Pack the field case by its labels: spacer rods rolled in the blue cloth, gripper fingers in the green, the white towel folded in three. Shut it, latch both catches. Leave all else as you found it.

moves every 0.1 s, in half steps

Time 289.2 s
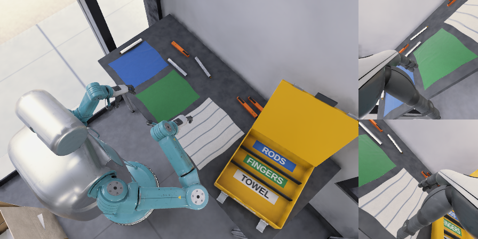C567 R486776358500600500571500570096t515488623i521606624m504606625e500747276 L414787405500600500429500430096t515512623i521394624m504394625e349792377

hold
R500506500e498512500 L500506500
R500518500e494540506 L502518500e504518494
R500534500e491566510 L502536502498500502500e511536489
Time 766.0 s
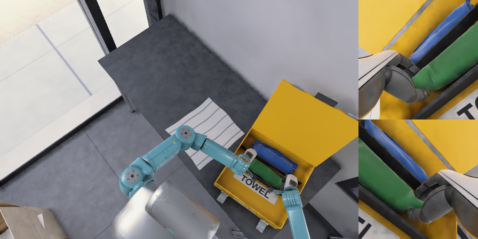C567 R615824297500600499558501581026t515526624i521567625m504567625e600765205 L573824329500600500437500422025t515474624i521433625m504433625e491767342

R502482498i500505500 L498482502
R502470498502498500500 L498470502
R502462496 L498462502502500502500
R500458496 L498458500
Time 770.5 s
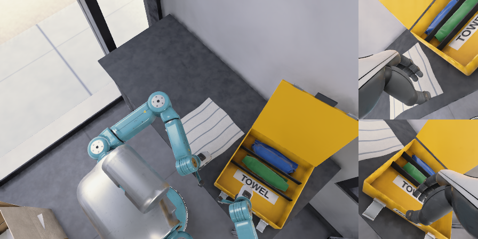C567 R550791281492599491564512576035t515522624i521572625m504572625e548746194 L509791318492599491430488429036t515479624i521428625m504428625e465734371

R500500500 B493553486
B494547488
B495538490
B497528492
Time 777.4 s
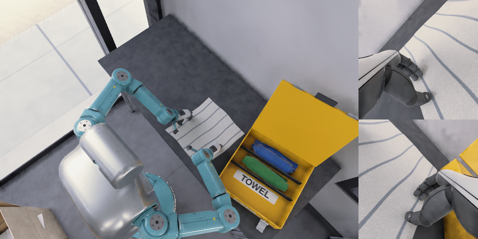C567 R528830342500600501577500564040t515519624i521574625m504574625e532773257 L492830389501600500419500441040t515481624i521426625m504426625e415756414

Lt501500500
hold
Rt500501501i500501500
Rm500501501
hold
Rt500505500i500495500m500495500 Lt500495500i500504500m500504500
R498506498t500506500i500495500 L498506498
R496506496i500495500m500495500 L496506496i500505500m500504500
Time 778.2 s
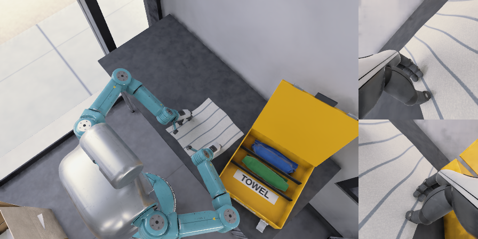C567 R528830342499600500577500564035t515521625i521571625m504571625e532773257 L492830389501600500419500441035t515478624i521428625m504429625e415756414

R496506496t500506500i500495500m500495500 L494506496t500496500i500505500m500504500
R496506496t501506500i500495500m500495500 L494506498m500504500
R496506496t501506500i500495500m500495500 L494506498t501497500i500505500m500504500
R498506496t501506500i500495500m500495500 L494506496t501497500i500505500m500504500
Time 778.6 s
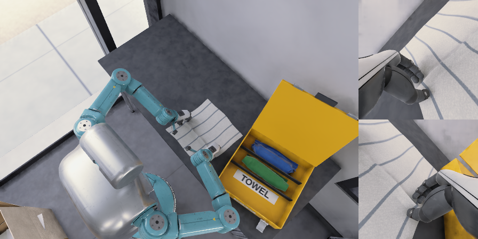C567 R527830342499600500577500564023t515527625i521565625m504565625e532773256 L491830388501600500419500441026t515474624i521433625m504433625e414756415

R498506496t500506500i500495500m500495500 L494506496t500497500i500505500m500504500
R496506496t500506500i500495500m500495500 L494506496t500497500i500505500m500504500
R496506496t500506500i500495500m500495500 L494508498t500497500i500505500m500504500
R496506496t500506499i500495500m500495500 L494508498t500497500i500505500m500504500
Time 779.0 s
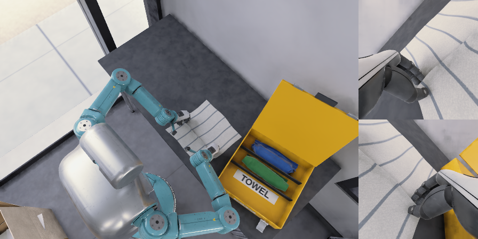C567 R526830341499600500577500564010t515533625i521559626m504558625e532774256 L490830387501600500419501441016t515470624i521440625m504439625e414756415

Rt500507499i500494500m500495500 L492506498t500497500i500505500m500504500
R498506496t500506500i500494500m500495500 L492508496t500497500i500505500m500504500
R496506496i500494500m500495500 L494508496t500497500i500505500m500504500
R494506496t500505500i500494499m500495500 L492508496t500497500i500505500m500504500
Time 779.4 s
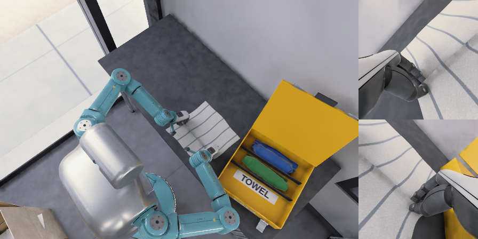C567 R525830340500600501577500564000t515538625i521553626m504553626e532774255 L489830387501600500419501441006t515466624i521446625m504444625e414757415

R494508494t500507499i500493498m500494499 Lt500497501i500505500m500504501
Rt500508499m500494499 L494506498t500496500i500505499m500504500
Rt501514495i498490496m500495497 Lt500495500i500505499m500504500
Rt502525489i497482492m501492495 L496508500t500494500i500505499m500505500
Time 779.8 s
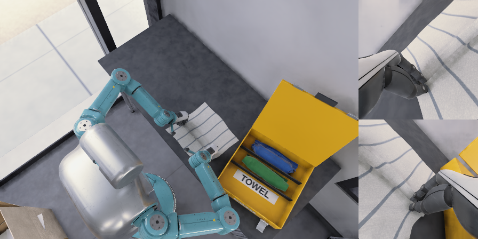C567 R525830340500600501577500564000t515539626i521552626m504551626e532774255 L488830386501600499419500441001t515464625i522449626m504448625e413757415

R498508498t504534483i497476488m501489493 Lt500497500m500505500
R500506498t504533484m501489494 Lt500499499i499502499m500503499
Ri496477489 Lt501484495i498510496m500505497
Lt503473490i497516493m500508496
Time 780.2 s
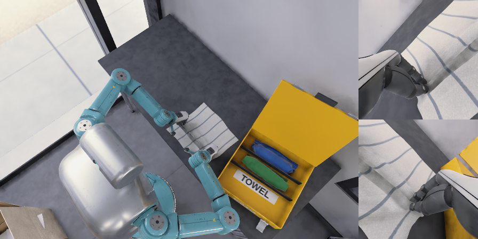C567 R525830340500600501577500564000t515540625i522551626m503549625e532774255 L488830386501600499419500441000t515465625i521452625m504450625e414757415

Lt504464484i497521489m501510494
Lm501510495
Li496520490
Lt504467485
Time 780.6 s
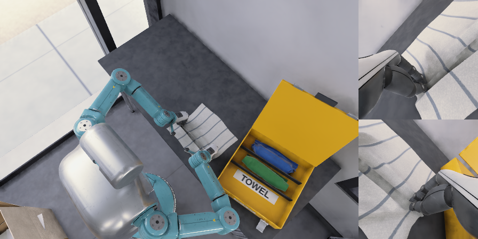C567 R525830340500600501577500564000t515540625i522551626m503549625e532774255 L488830386501600499419500441000t514462625i521452625m504451625e414757415

hold
R502502498 L498504504
R504496500 L500498506
R506486502 L504488508502500502500
R508476504 L506478508
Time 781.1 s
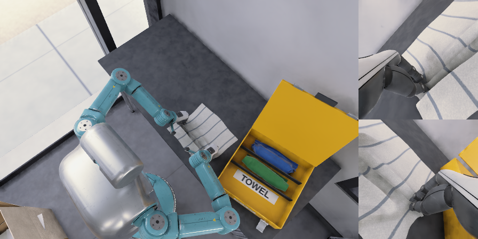C567 R525829340499600500577500564000t515540625i522551626m503549625e532774255 L489829386500600499419500441000t514462625i521451625m504451625e414756415

R508472504498502498500 L506472508
R510472507 L505472510
R508476506 L505476510
R508478504 L506478508
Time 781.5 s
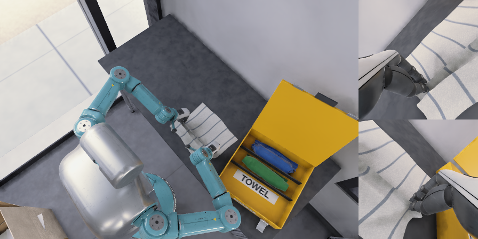C567 R526823341500600500577500563000t515540625i522551626m503548625e533771257 L490823388500600500419500441000t514462625i521451625m504451625e414753415

R506482502 L504482506
R506488502 L502488506
R504494500 L500494504
hold
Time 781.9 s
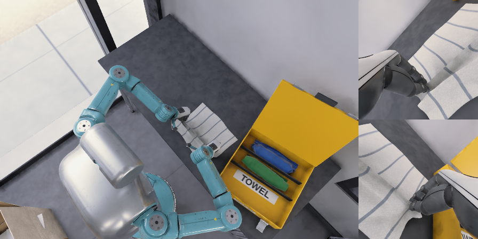C567 R527820342500600500577500563000t515540625i522551626m503548625e534770257 L491821389500600500419500441000t514462625i521451625m504451625e413752416

hold
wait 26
R504494502 L504494506
R510488507 L508488508
R515480511 L513480511
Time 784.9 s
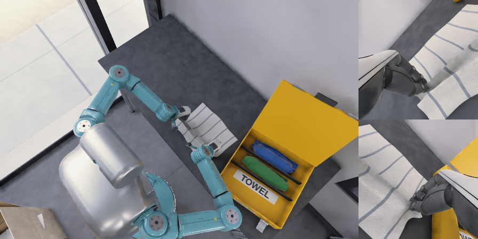C567 R528819343500600500577500563000t515540625i522551626m503548625e534769257 L492819389500600500419500441000t514462625i521451625m504451625e414751416

R517474513 L517474515e508478498
R519472515 L519472517
R521472517 L519472517
R521474517 L521474517
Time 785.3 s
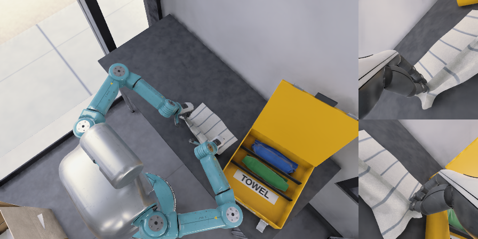C567 R532813346500600499577500563000t515540625i522551626m503548625e534766260 L496814392500600500419500441000t514462625i521451625m504451625e415747415

R521476517 L523476517
R523476517e505480512 L523478517
R523478517 L523476517
R521480515 L521478517
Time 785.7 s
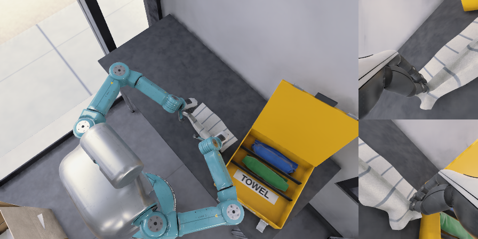C567 R536809349500600499577500563000t515540625i522551626m503548625e535763262 L500809395500600500419500441000t514462625i521451625m504451625e417745415

R517482513 L517484515
R513488511 L511488511
R510492507 L508490506
R506496502 L504494504
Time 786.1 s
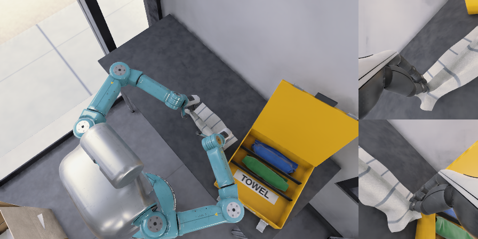C567 R540806352500600499577500563000t515540625i522551626m503548625e535761264 L504806398500600500419500441000t514462625i521451625m504451625e418743414

R502498500 L502498502
hold
R500500500
hold
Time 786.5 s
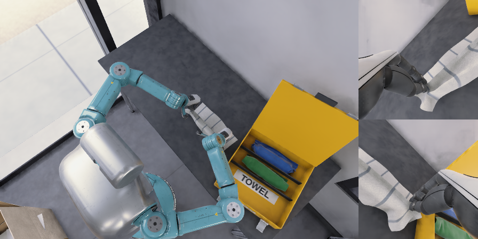C567 R540805352500600500577500563000t515540625i522551626m503548625e535761264 L504805398500600500419500441000t514462625i521451625m504451625e418743414

hold
hold
hold
hold
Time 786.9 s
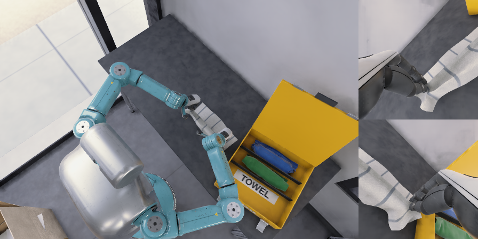C567 R540805352500600500577500563000t515540625i522551626m503548625e535761264 L504805398500600500419500441000t514462625i521451625m504451625e418743414

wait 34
R504506502 L504506502
R508510506 L508512506
R512518509 L512518509
R513522511 L512520509
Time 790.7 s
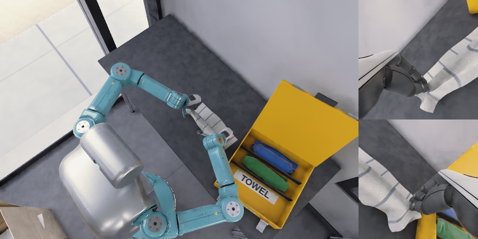C567 R541807353500600499577500563000t515540625i522551626m503548625e535762265 L506808399500600500419500441000t514462625i521451625m504451625e419745414

R508524506502498500500 L508522506e508504496
R500524502 L500524500
R492524494 L492522494
R487522489 L485522489
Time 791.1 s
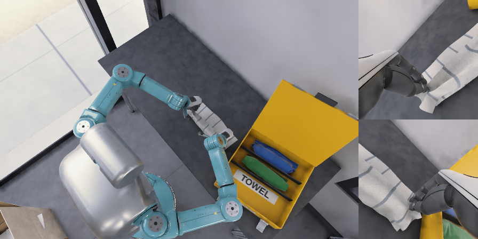C567 R542813354500600500577500564000t515540625i522551626m503548625e534765265 L506813400500600500419500441000t514462625i521451625m504451625e420746413

R481518485 L481518487
R479516483 L479516483
R479512481 L477514483
R477510481e501502488 L475512483
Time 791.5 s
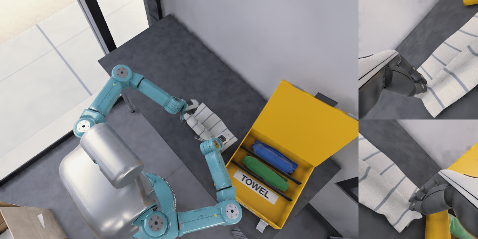C567 R538816350500600500577500564000t515540625i522551626m503548625e534767262 L502816396500600500419500441000t514462625i521451625m504451625e418749414

R475510481e501500488 L475510481
R475510481 L475510481
R475510481 L475510481
R477510481 L475510481
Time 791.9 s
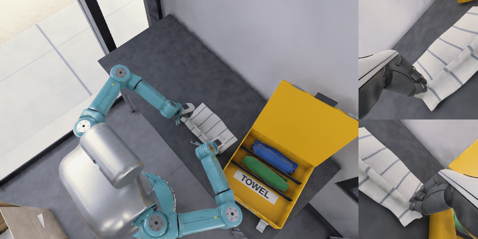C567 R532818346500600500577500564000t515540625i522551626m503548625e534768259 L496818392500600500419500441000t514462625i521451625m504451625e416750415

R479508483 L479508483
R481508485 L481506485
R485506489 L485504489
R490504491 L490504493
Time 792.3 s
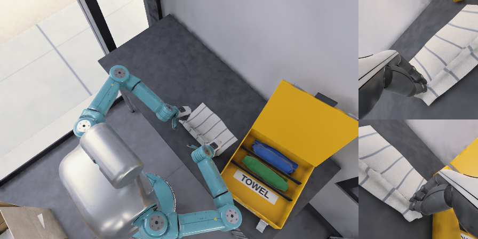C567 R528820343500600500577499564000t515540625i522551626m503548625e534770257 L492820389500600500419500441000t514462625i521451625m504451625e414751416

L496502496
R498500498
L500500500
hold
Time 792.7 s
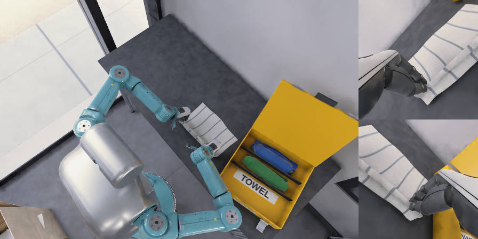C567 R527820342500600500577500564000t515540625i522551626m503548625e534770257 L491820388500600500419500441000t514462625i521451625m504451625e414752416

hold
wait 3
R496502498 L494502496e502494500
R490504491 L488504491
R483508487 L485506487
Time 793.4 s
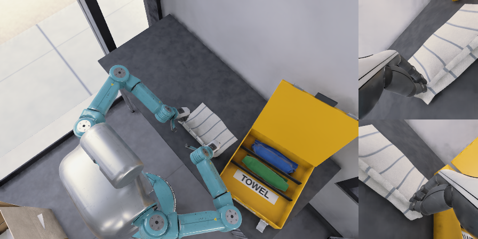C567 R527820342500600500577500564000t515540625i522551626m503548625e534770256 L491820388500600500419500441000t514462625i521451625m504451625e414751416

R477510483 L479510485
R477510483 L477512483
R477510483 L477510481
R479512483 L477510481
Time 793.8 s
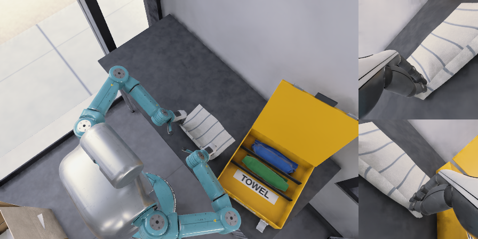C567 R522822338500600500577500564000t515540625i522551626m503548625e533772255 L486822384500600500419500441000t514462625i521451625m504451625e412753416

R477514481498500502500e498504494 L477512483
R477512483e498502496 L477514483
R479512483e498506496 L479514483
R481514485 L481514485
